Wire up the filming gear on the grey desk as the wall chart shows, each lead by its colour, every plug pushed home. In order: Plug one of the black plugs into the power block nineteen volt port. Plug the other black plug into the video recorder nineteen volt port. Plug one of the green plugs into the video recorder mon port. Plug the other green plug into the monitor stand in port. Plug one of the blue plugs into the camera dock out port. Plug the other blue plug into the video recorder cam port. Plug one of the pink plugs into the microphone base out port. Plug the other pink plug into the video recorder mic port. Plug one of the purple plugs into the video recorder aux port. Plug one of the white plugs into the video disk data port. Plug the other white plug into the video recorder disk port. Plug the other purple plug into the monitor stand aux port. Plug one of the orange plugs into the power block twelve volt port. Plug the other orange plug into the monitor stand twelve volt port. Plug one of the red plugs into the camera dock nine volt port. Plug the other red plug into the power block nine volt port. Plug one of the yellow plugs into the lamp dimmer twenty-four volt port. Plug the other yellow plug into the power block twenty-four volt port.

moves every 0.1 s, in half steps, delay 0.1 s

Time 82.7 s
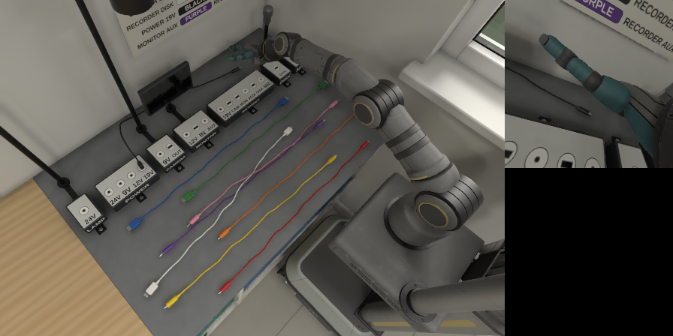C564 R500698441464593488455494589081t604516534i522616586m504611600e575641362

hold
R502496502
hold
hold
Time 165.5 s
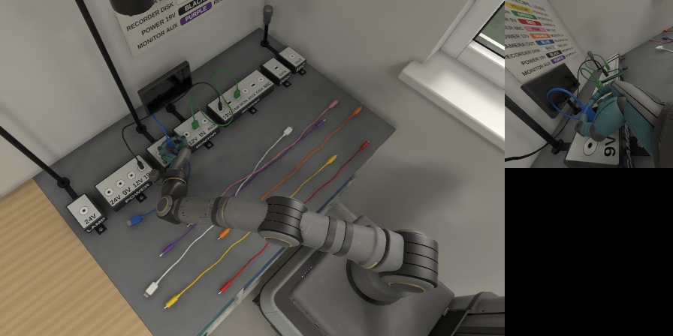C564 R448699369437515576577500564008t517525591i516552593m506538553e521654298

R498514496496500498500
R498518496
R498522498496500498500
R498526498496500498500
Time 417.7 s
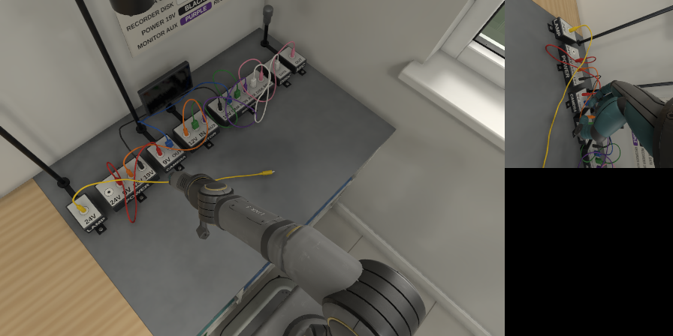C564 R471680329515590541411495544012t514522590i514557591m505537562e537597255

R565508537486552499500
R569508538488552501500
R573508540490552503500
R579510540490554505500
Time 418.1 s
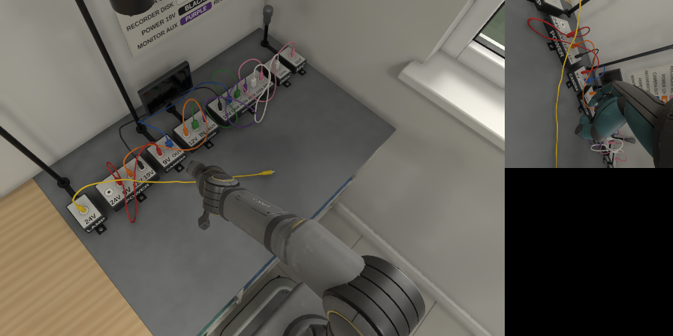C564 R481682334525592529426499567012t514522590i514557591m505537562e537597256

R585510543492554505500
R595512548491554507500
R606514555493552509500
R618520559493550511500
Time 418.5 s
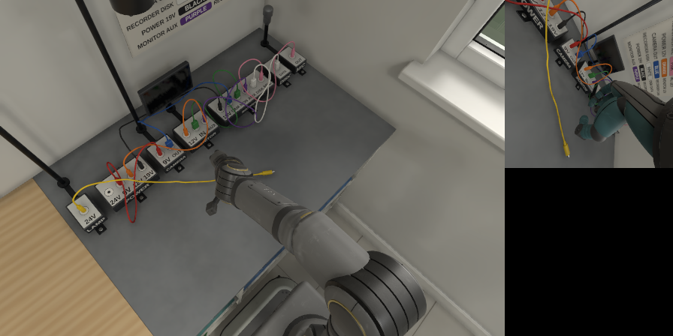C564 R494683340528595517447500585012t514522590i514557591m505537562e538598258

R626532562495548512500
R618546557495542512500
R595562546497530508500
R564570531498520506500
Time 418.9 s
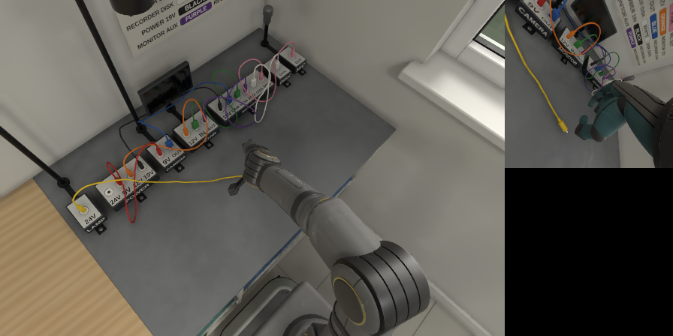C564 R512689348525597508469500595012t514522590i514557591m505537562e541599261

R535566517
R515552507
hold
R500514500
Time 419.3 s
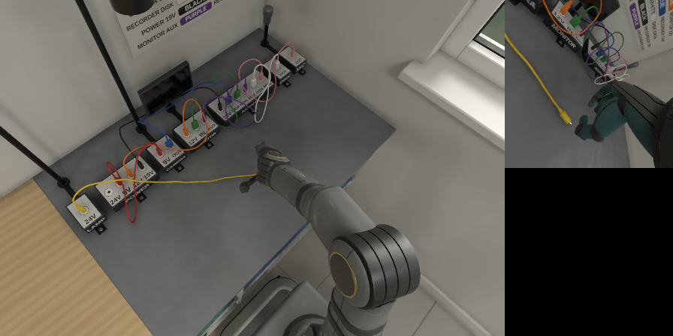C564 R518698351523597505475501597012t514522590i514557591m505537562e541602268

hold
hold
hold
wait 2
R500516502502502498500
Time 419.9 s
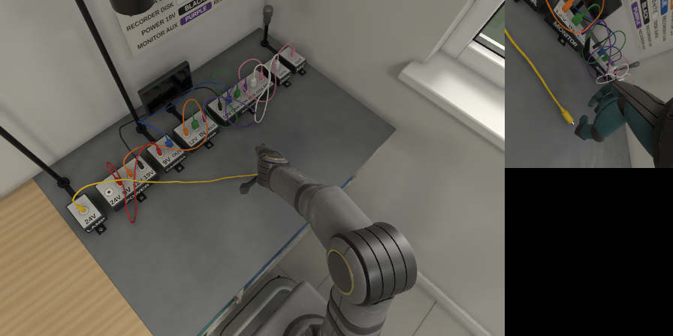C564 R518699351523597505475500597012t514522590i514557591m505537562e541602269

R500532502502506498500e494512522
R500554502502510496500
R500564502502512496500
R498562502502510496500
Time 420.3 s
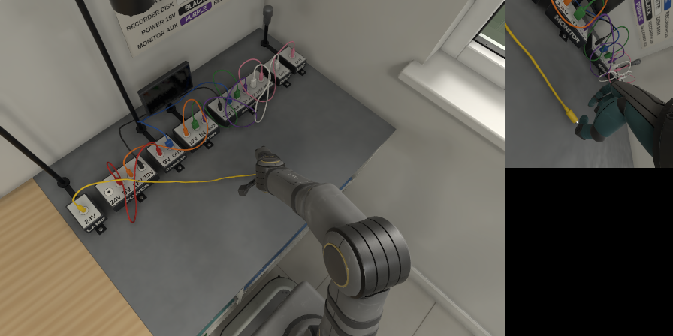C564 R519704351525597505479500598012t514522590i514557591m505537562e540604271

R500556502
R498542502
R500530500500502500500
R500518500
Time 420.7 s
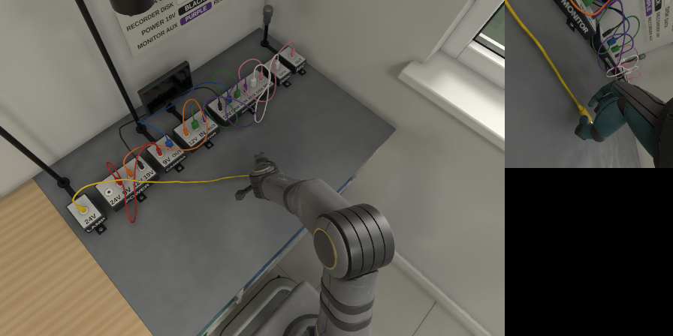C564 R518712351526596505482499598012t514522590i514557591m505537562e538608277

hold
hold
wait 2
Rt500505500i500495500
hold
